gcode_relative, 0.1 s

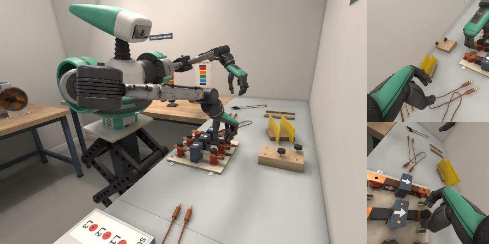R 485 41 864, -2 -5 -100, 42 90 -5, 37, tips 15 20 125, 24 71 125, 7 71 125, -10 40 66, -22 39 60. L 462 332 993, 0 0 -100, -94 34 0, 32, tips 15 -24 125, 23 -70 125, 6 -70 125, -10 -40 66, -22 -39 59. Base. Camera 701 -630 1216, -47 81 -36, 88 48 -6

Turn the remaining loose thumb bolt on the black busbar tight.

T1 G91 G1 X-1.5 Y5.4 Z0.2 A0.1 B0.0 C-0.1 S25.0
T1 M100 (thumb) 0.0 0.9 -0.1
T2 G91 G1 X0.0 Y0.0 Z0.0 A0.0 B0.0 C0.0 S31.0
